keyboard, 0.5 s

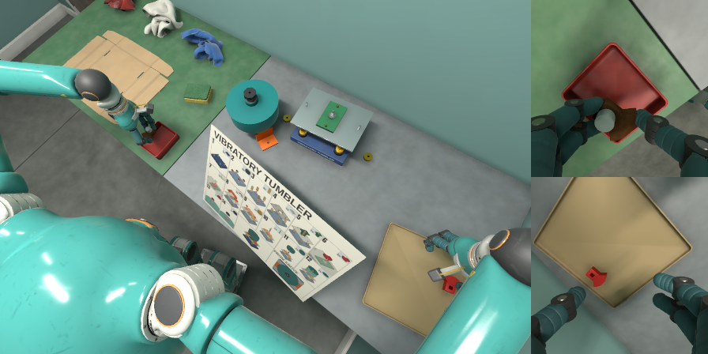R 333 585 -9, 14 99 -6, -33 11 94, 69, tips 0 -44 146, 12 43 147, -12 42 147. L -456 653 397, -1 100 1, 12 1 -99, 28, tips 0 23 144, 12 -24 147, -12 -21 146. Base. Camera 728, -10 94 33, 99 10 0

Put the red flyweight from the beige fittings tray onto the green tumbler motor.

R> d43 f54 s34 i5 e36 l3 L> x15
